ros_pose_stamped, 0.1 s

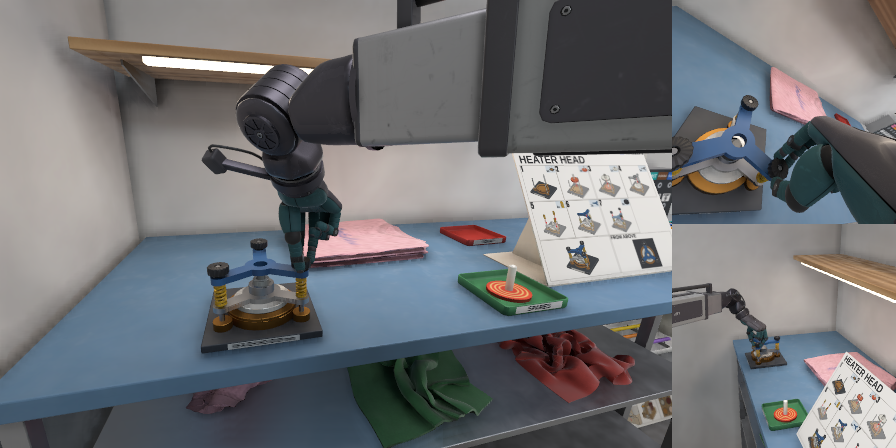R 512 387 114, -1 -1 -100, 93 -37 -1, 18, tips 12 29 121, 24 63 123, 6 62 122, -8 28 67, -17 30 58. Base. Camera 68 422 291, 95 -18 -26, -18 -98 2
pose: {position: {x: 0.5124, y: 0.3873, z: 0.1141}, orientation: {x: -0.828, y: -0.561, z: 0.005, w: 0.000}}
gripper: {position: 0.0184}
thumb: {thumb_x: 0.0123, thumb_y: 0.0290, thumb_z: 0.1214}
index: {index_x: 0.0245, index_y: 0.0629, index_z: 0.1229}
middle: {middle_x: 0.0058, middle_y: 0.0621, middle_z: 0.1222}
ring: {ring_x: -0.0081, ring_y: 0.0278, ring_z: 0.0669}
little: {little_x: -0.0166, little_y: 0.0304, little_z: 0.0578}
base: {forward: 0.0000, left: 0.0000, turn_left: 0.000}

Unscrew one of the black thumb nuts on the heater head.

pose: {position: {x: 0.5122, y: 0.3880, z: 0.1138}, orientation: {x: -0.795, y: -0.607, z: 0.001, w: 0.001}}
gripper: {position: 0.0033}
thumb: {thumb_x: 0.0163, thumb_y: 0.0531, thumb_z: 0.1124}
index: {index_x: 0.0215, index_y: 0.0489, index_z: 0.1189}
middle: {middle_x: 0.0058, middle_y: 0.0521, middle_z: 0.1182}
ring: {ring_x: -0.0081, ring_y: 0.0278, ring_z: 0.0639}
little: {little_x: -0.0166, little_y: 0.0314, little_z: 0.0568}
base: {forward: 0.0001, left: 0.0001, turn_left: 0.000}
